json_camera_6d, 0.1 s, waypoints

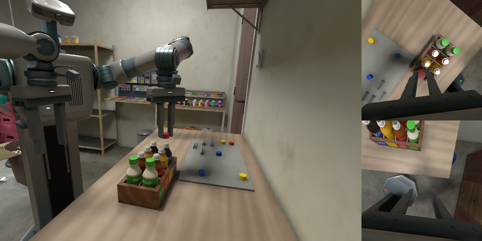R -368 68 502, -4 97 24, -22 22 -95, 60. L -55 48 642, -4 97 24, -84 10 -53, 27. Base. Camera 1180, 4 -97 -24
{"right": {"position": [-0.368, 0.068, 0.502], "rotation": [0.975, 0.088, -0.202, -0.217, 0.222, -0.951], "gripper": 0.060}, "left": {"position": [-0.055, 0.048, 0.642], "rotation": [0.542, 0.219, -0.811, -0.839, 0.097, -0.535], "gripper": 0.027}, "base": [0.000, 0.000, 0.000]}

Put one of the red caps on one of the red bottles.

{"right": {"position": [-0.367, 0.069, 0.502], "rotation": [0.975, 0.090, -0.203, -0.218, 0.226, -0.949], "gripper": 0.061}, "left": {"position": [-0.102, 0.033, 0.592], "rotation": [0.538, 0.226, -0.812, -0.841, 0.090, -0.533], "gripper": 0.000}, "base": [-0.001, 0.000, 0.000]}
